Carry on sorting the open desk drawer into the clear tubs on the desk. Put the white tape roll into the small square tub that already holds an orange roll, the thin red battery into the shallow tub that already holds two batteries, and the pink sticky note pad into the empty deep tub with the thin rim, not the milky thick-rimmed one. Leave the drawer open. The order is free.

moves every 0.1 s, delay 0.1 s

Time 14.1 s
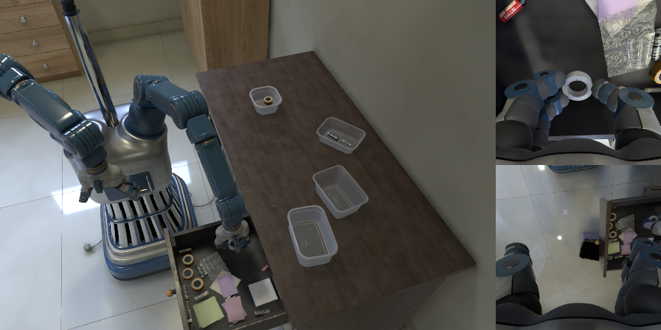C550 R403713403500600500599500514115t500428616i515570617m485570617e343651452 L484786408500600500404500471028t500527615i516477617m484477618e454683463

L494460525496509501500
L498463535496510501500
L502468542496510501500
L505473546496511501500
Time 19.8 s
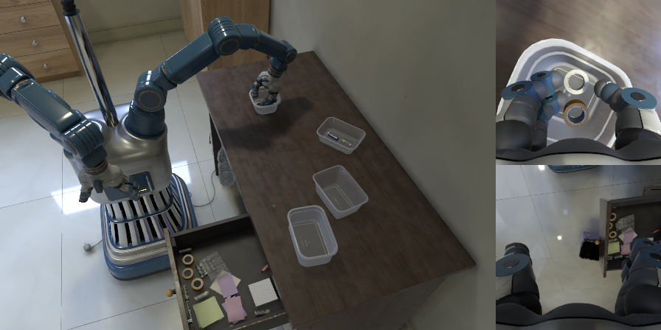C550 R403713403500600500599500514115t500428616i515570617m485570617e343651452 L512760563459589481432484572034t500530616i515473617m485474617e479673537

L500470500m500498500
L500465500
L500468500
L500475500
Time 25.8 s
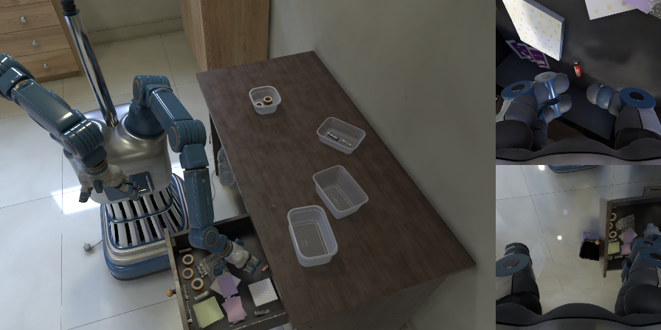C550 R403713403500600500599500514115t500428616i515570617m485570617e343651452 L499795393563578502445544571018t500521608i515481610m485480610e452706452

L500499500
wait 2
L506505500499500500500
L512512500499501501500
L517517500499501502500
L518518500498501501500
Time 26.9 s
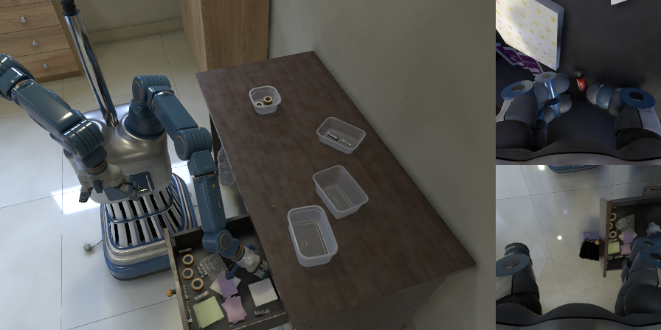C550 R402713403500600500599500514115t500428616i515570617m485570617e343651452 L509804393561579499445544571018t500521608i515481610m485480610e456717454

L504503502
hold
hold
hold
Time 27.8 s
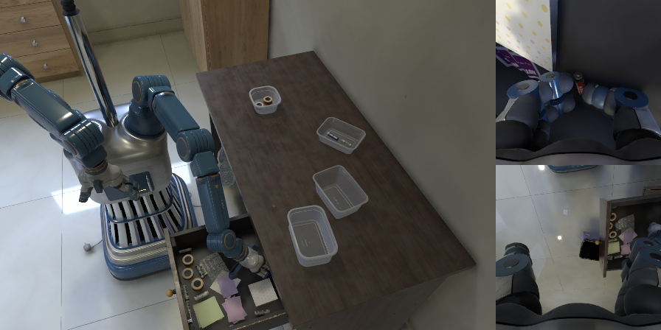C550 R403713403500600500599500514115t500428616i515570617m485570617e343651452 L511806393561579498445544571006t500515608i515486611m485486610e457718454

Lt500495500i500507500m500507500
Lt500495500i500503499m500506499
L499499500t500499498m500502498
L496497499t500498497i500503497m500502498
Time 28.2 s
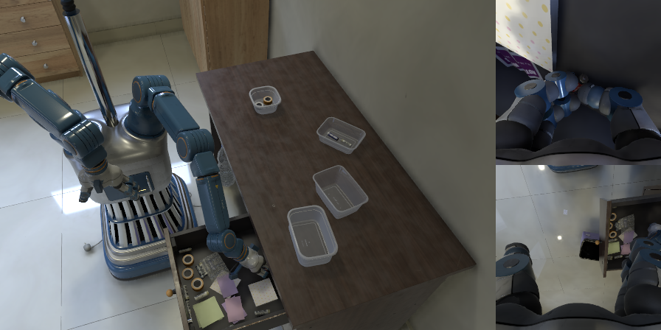C550 R403713403500600500599500514115t500428616i515570617m485570617e343651452 L511806393561579498445544571000t500511608i515490612m485492611e457718454

L492493498t500498496i500504496m500502497e500493501
L488489498t500499498i500503498m500500499
L486487498t500499500i499503500m500500501
L483483497
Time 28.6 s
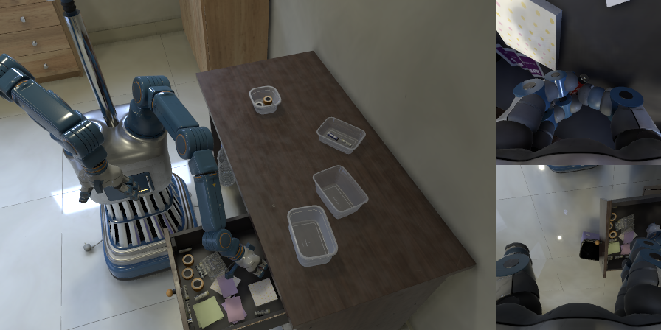C550 R403713403500600500599500514115t500428616i515570617m485570617e343652452 L507803392561579498445544571000t500511606i516490611m485493609e456715454

L481481498t500499500
L484484499i499502499
L489489500t500498499m500501500
L495495500
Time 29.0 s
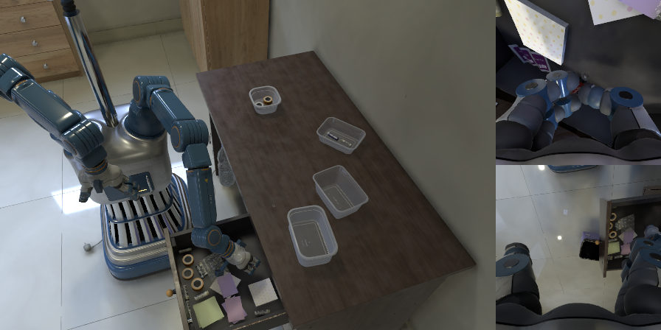C550 R402713403500600500599500514115t500428616i515570617m485570617e343652452 L500796392561579498445544571000t500512608i516492612m485493611e454707453

hold
Lt500497498i499502498
hold
L499497501
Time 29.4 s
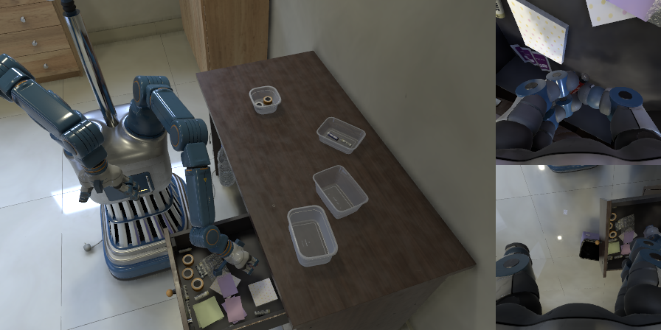C550 R403713403500600500599500514115t500428616i515570617m485570617e343652452 L499795391561579498445544571000t500511608i516491612m485493611e453706453

L493488503
L488477506
L485465512
L484457518
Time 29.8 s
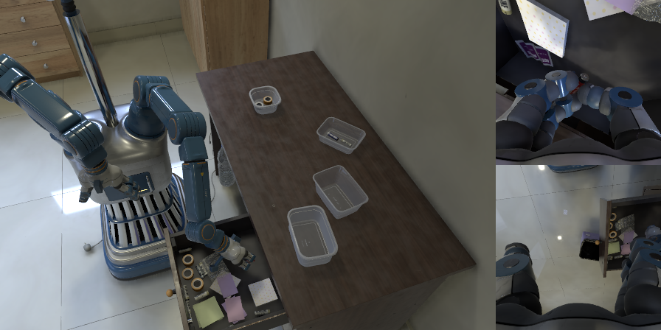C550 R403713403500600500599500514115t500428616i515570617m485570617e343652452 L494786394561579498445544571000t500511608i516491612m485494611e452695456

L490455524i498504498m500501499e503454523
L497457529t500497498
L507461535500499501500i498505497m500502499
L513465537499499501500t500496497m500502499
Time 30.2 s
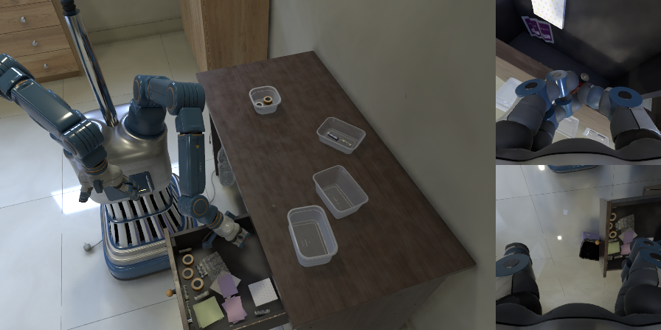C550 R403713403500600500599500514115t500428616i515570617m485570617e343651452 L492769404561579498445544571000t500511608i516491612m485494610e453680464

L520469539497499503500m500502499
L524474540496499505500t500495496i498506496
L528478541495498505500
L530481540494498505500t500496498i497505497
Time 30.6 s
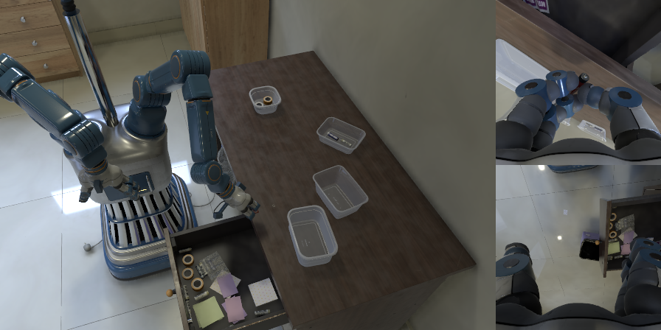C550 R403713403500600500599500514115t500428616i515570617m485570617e343651452 L501757422557582494442545568000t500510607i516491612m485495609e457665481

L532484540494499505500t500498499i497504498m500499501
L533486540495499505500
L534488539495498506500
L535490538494498506500
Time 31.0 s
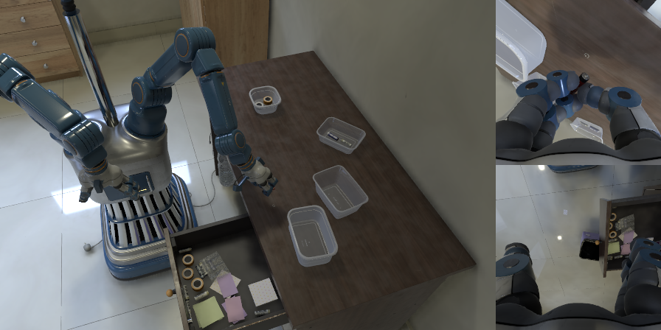C550 R402713403500600500599500514115t500428616i515570617m485570617e343651452 L517749442550586488436546561000t500511608i516492612m485495610e460656502

L537492538493499505500
L537493538494499505500
L537494537494499505500
L538495537494499505500
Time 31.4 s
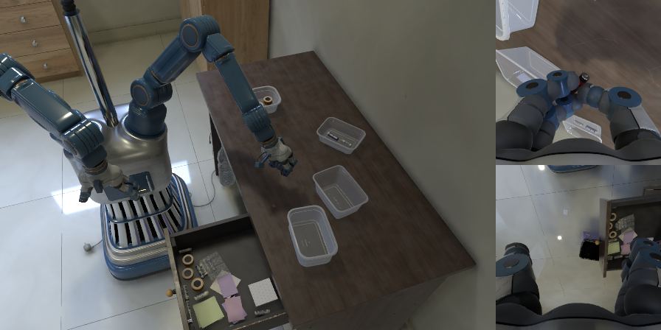C550 R403713403500600500599500514115t500428616i515570617m485570617e343651452 L533746458543588480431546555000t500511608i516492612m485495610e463656514

L538496537494499505500
L538498537494499505500
L539499537494499505500
L539500537494499505500e522523525
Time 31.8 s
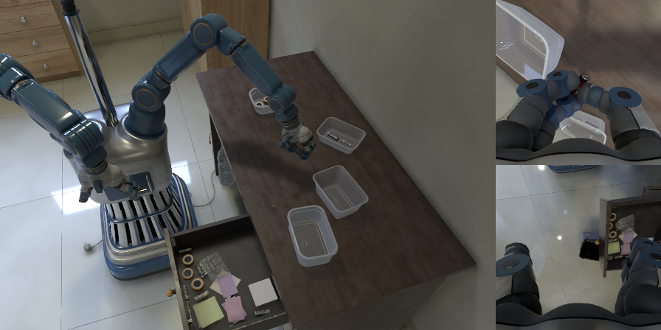C550 R402713403500600500599500514115t500428616i515570617m485570617e343651452 L548745472537589474427546550000t500511608i516492612m485495610e468660521

L539500536493499505500
L539502537493499505500
L540503536494499504500
L540504535495499503500
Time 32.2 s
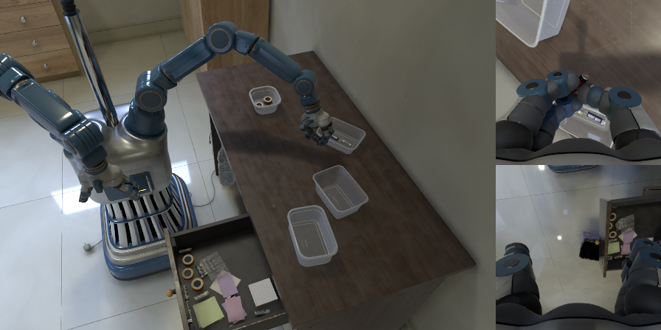C550 R402713403500600500599500514115t500428616i515570617m485570617e343651452 L565745488531589465422545545000t500511608i516492612m485495610e478671531

L539505533
L537507532499500501500
L529508525i496503497
L520509517500499499500
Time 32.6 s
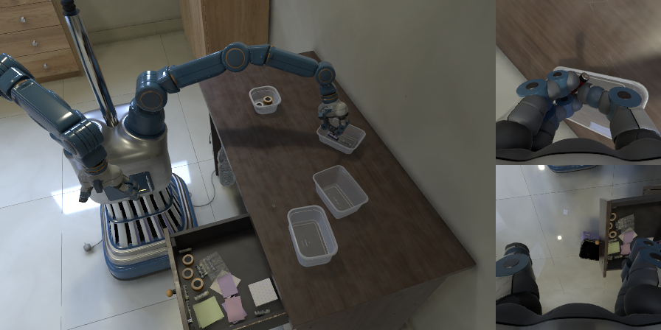C550 R403713403500600500599500514115t500428616i515570617m485570617e343651452 L581748503528588462421544543000t500511608i516492612m485495610e489691533

L510504509
hold
Li497504497
Lt501497498i497505497m500501499
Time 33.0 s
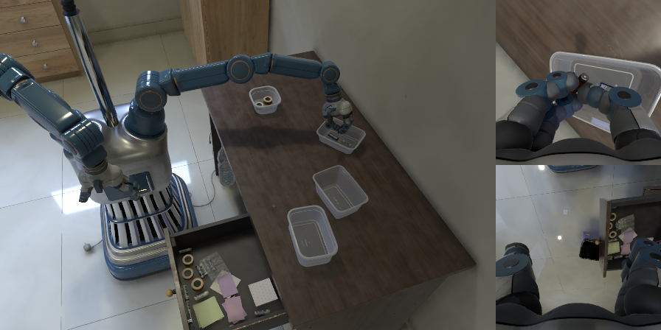C550 R402713403500600500599500514115t500428616i515570617m485570617e343651452 L585750506529588462421544542000t500511608i515491612m485495610e492702531

L500501500t501496497
L501508500
L501516500t501497498
L501520499i498504497m500499500
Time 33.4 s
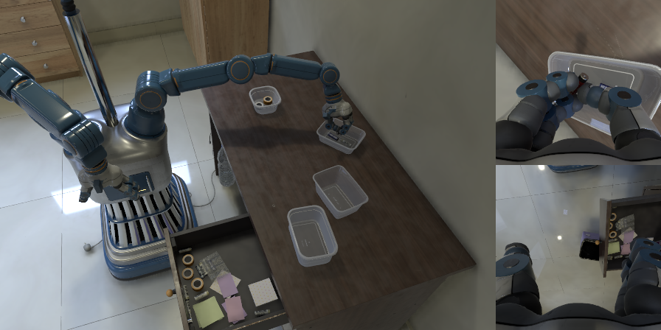C550 R402713403500600500599500514115t500428616i515570617m485570617e343651452 L585753506529588462421544542000t500510608i515491612m485495610e492702531

L500519500
L500517500
L500516500
L500515500
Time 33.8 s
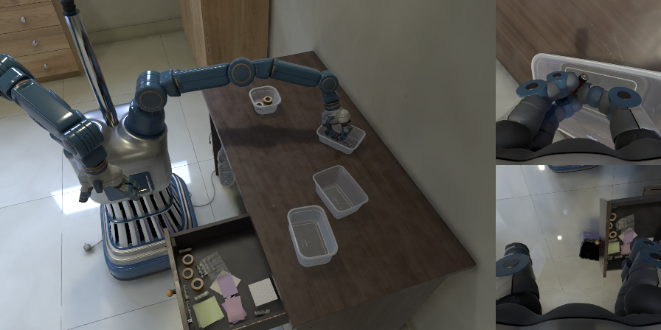C550 R403713403500600500599500514115t500428616i515570617m485570617e343651452 L586761506529588462421545542000t500511608i515491612m485495610e493705531

L500513501
L500507501
L500501500
hold
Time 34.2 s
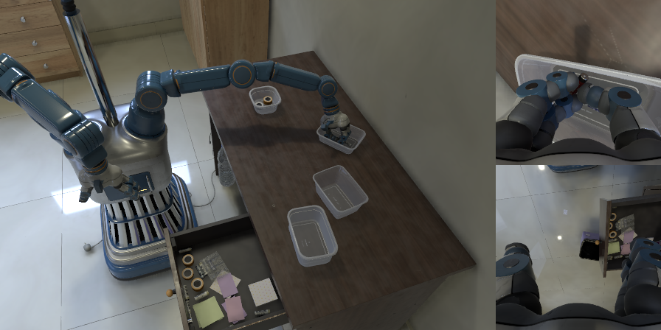C550 R403713403500600500599500514115t500428616i515570617m485570617e343651452 L586766506529588462421544542000t500511608i515491612m485494610e493708532

hold
Lt500498498i498503498
Lt500499499i499501499
Lt500501500i500499500
Lt500502500i500498500m500499501
Lt500502500i500497498m500498501
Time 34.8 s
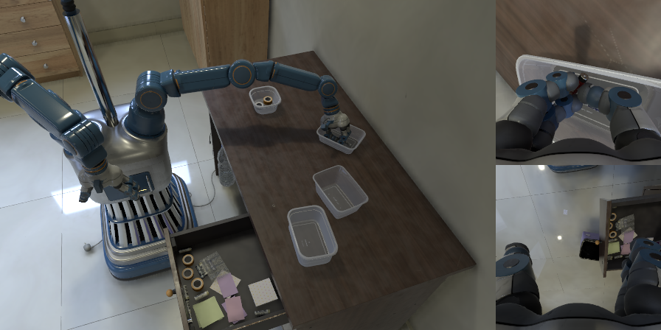C550 R403713403500600500599500514115t500428616i515570617m485570617e343651452 L586765506529588462421544542000t500511608i515491612m485494610e493708532

Lt500503500i500496498m500496500
Lt500506500i500493498m500491498
Lt500507500i500493499m500488500
Lm500491500
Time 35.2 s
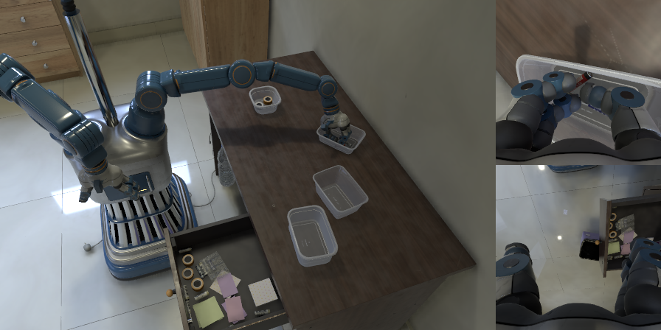C550 R403713403500600500599500514115t500428616i515570617m485570617e343651452 L586765506529588462421545542002t500514608i515488610m485492609e493707532

hold
Lm500497500
hold
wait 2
L500490500t500505500i500495500m500494501
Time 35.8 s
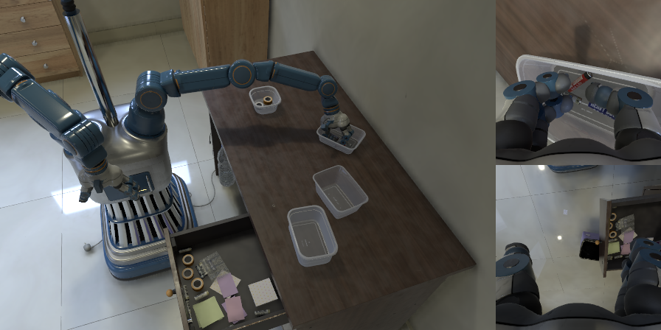C550 R403713403500600500599500514115t500428616i515570617m485570617e343651452 L586765506529588462421544542014t500519608i515482610m485482609e493707532

L499479500t500511499i500489499m500489500
L495470496t500516499i500484499m500484500
L489468491t500514500i500486500m500486500
L479474481
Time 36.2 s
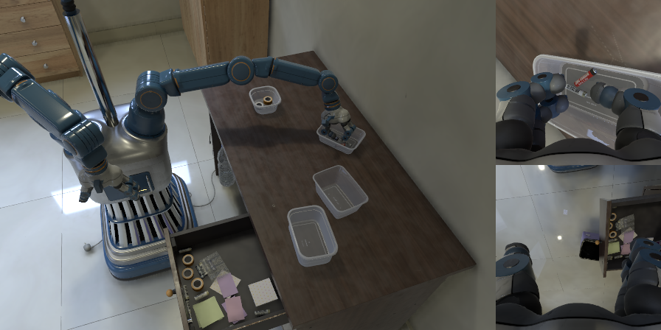C550 R403713403500600500599500514115t500428616i515570617m485570617e343651452 L585758505529588462421545542030t500527608i515475609m485475609e492702532

L470483472
L464489467
L462492465e481462499
L461495463
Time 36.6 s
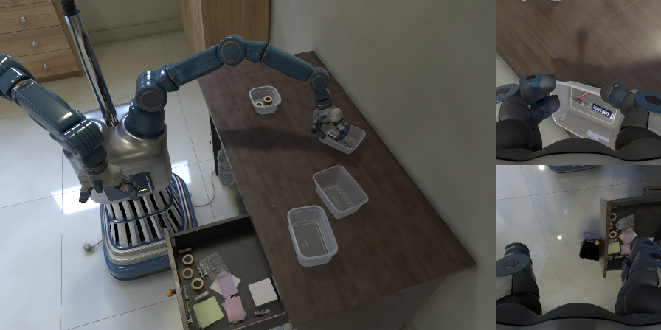C550 R403713403500600500599500514115t500428616i515570617m485570617e343651452 L573749494530588462421545542048t500536608i515466609m485466610e485682533

L462496462
L462498461
L463499462
L463500462
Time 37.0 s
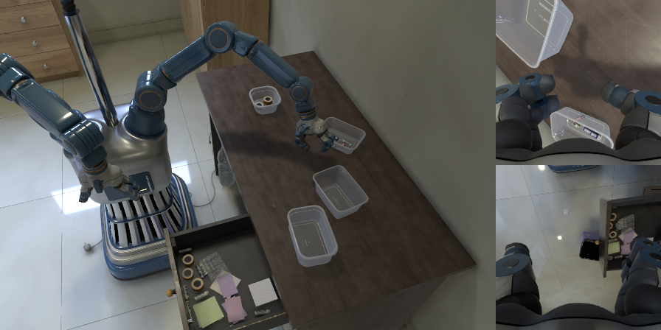C550 R403713403500600500599500514115t500428616i515570617m485570617e343651452 L554747475530588462421545542049t500537608i515465609m485465610e475667528

L464501461
L464502460
L464503460
L465505460
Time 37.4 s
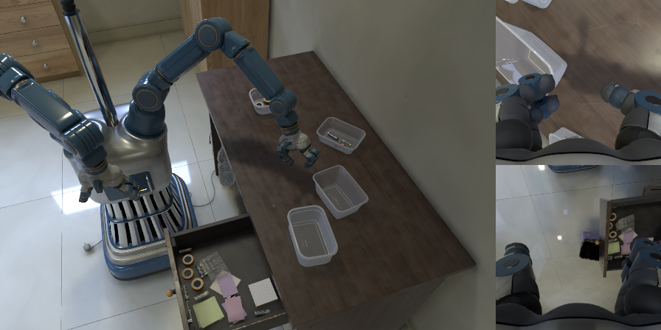C550 R403713403500600500599500514115t500428616i515570617m485570617e343651452 L540748459530588462421545542049t500537608i515465609m485465610e471662521

L465506460
L466507460
L466507460
L467509459
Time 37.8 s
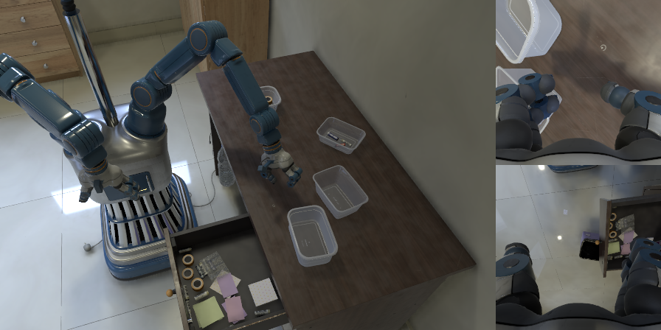C550 R403713403500600500599500514115t500428616i515570617m485570617e343651452 L525751442529588462421545542049t500537608i515465609m485465610e467660511

L467510459500500501500
L468511459499497504500
L470512458498494507500e498512472
L471514458497493509500e501516473
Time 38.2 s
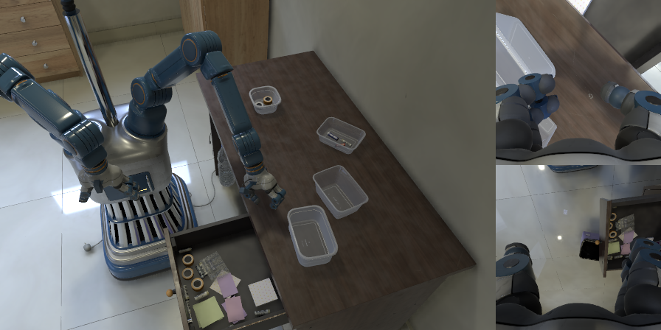C550 R402713403500600500599500514115t500428616i515570617m485570617e343651452 L511755423528588462419543541049t500537608i515465609m485465610e463661497

L472515458497493511500
L472517458496493511500
L474519458495492511500
L476521457495492511500
